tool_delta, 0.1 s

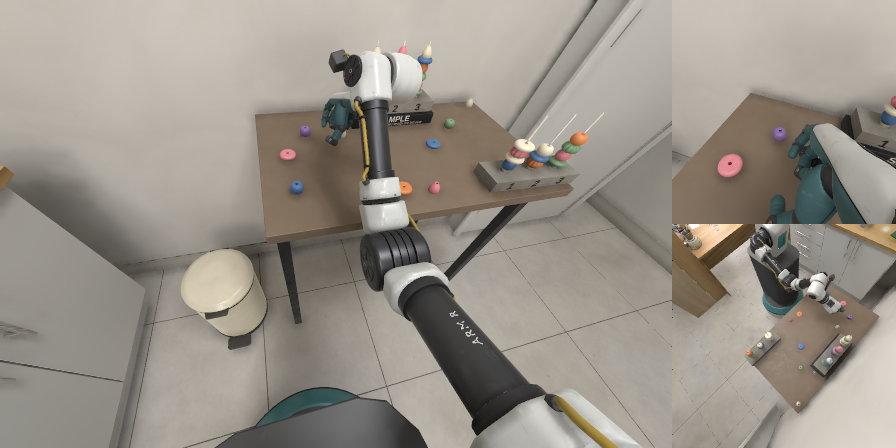R -7 342 545, -45 89 -10, -21 0 98, 31, tips 16 15 107, 16 79 107, 6 44 74, -10 40 66, -22 39 60. Base. Head -14 37. Camera 409, 5 79 61, 100 -6 0

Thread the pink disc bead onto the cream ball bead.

R533512533506500490499t500500500i500500500m500500500r500500500l500500500 B500500500
